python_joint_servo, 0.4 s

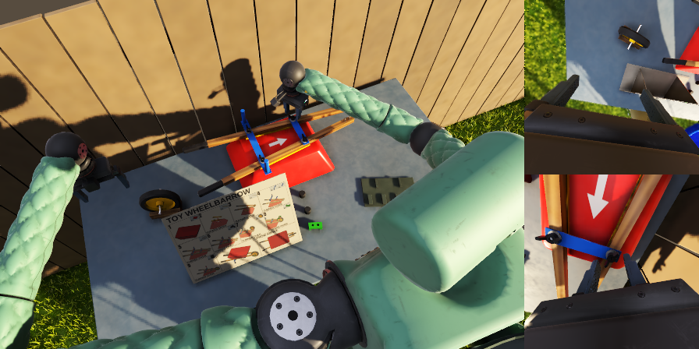R joints 49 20 -50 87 -132 106 103, 838 -67 182, 0 0 -100, 83 55 0, 42. L joints 87 85 -85 111 90 -92 26, 629 600 404, 0 0 -100, 0 -100 0, 110. Torso joints 793. Base. Camera -5 283 1303, 49 -11 -87, -35 -93 -8
right.servo_j([0.850, 0.355, -0.866, 1.523, -2.298, 1.850, 1.798])
right.gripper.move(0.042)
left.servo_j([1.511, 1.488, -1.476, 1.936, 1.573, -1.602, 0.447])
left.gripper.move(0.110)
torso.move(0.793)
base.move(0.000, 0.000, 0.000)

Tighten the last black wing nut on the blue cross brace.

right.servo_j([0.952, 0.424, -1.034, 1.526, -2.159, 1.752, 0.961])
left.servo_j([1.512, 1.489, -1.476, 1.935, 1.573, -1.602, 0.446])
